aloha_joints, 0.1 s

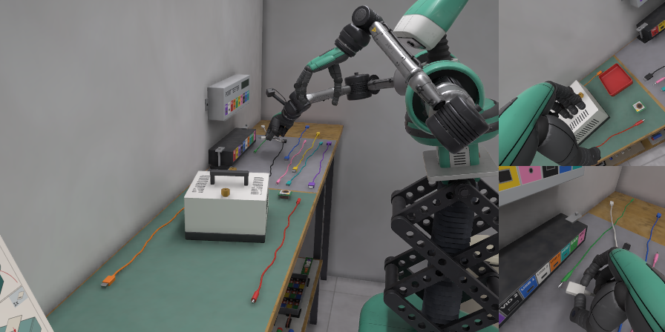R joints 85 34 -84 98 -147 99 -36, 619 -154 61, 46 13 -88, 27 -96 -1, 4, tips 18 33 106, 18 60 109, 6 45 63, -10 42 56, -22 42 51. L joints -30 84 85 131 94 -96 36, 374 332 308, 0 0 -100, -100 0 0, 61, tips 15 -9 125, 21 -85 126, 4 -85 125, -12 -86 122, -27 -87 110. Torso joints 192. Base. Camera 218 1621 538, 24 -92 -30, -97 -26 1
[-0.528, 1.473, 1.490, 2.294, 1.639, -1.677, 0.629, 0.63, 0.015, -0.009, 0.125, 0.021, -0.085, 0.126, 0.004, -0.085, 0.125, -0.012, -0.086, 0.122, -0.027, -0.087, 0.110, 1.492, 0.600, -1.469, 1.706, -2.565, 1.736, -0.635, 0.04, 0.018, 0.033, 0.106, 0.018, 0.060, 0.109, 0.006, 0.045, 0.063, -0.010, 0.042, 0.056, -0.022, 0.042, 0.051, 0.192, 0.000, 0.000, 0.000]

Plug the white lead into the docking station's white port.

[-0.530, 1.473, 1.489, 2.293, 1.638, -1.676, 0.628, 0.63, 0.015, -0.009, 0.125, 0.021, -0.084, 0.126, 0.004, -0.084, 0.125, -0.012, -0.086, 0.122, -0.027, -0.087, 0.109, 1.536, 0.515, -1.526, 1.592, -2.500, 1.808, -0.497, 0.00, 0.019, 0.043, 0.102, 0.020, 0.050, 0.103, 0.007, 0.044, 0.063, -0.011, 0.043, 0.056, -0.021, 0.042, 0.051, 0.192, 0.000, 0.000, 0.000]
